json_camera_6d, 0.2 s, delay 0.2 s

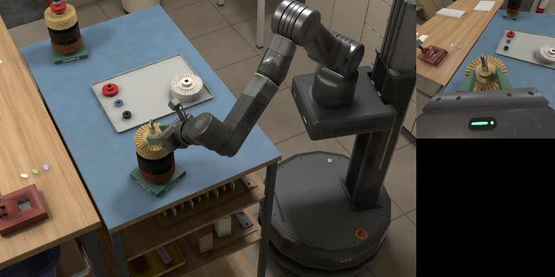R -144 -13 1665, -65 3 76, 60 -60 53, 46. Base. Camera 1428, -2 -67 -74
{"arm": {"position": [-0.144, -0.013, 1.665], "rotation": [-0.475, -0.797, -0.373, 0.597, -0.603, 0.529], "gripper": 0.046}, "base": [0.000, 0.000, 0.000]}

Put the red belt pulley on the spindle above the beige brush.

{"arm": {"position": [-0.096, -0.027, 1.644], "rotation": [-0.477, -0.797, -0.371, 0.597, -0.604, 0.528], "gripper": 0.046}, "base": [0.000, 0.000, 0.000]}
